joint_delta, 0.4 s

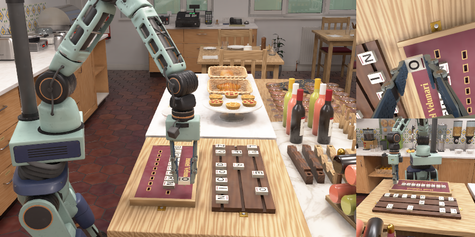R joints 15 31 -27 114 21 39 52, 384 -272 75, 1 -1 -100, -96 30 -1, 35. Torso joints 403. Base. Camera 131 -1329 629, 21 92 -33, 97 -22 -1

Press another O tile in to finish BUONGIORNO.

R508475507591510436470491
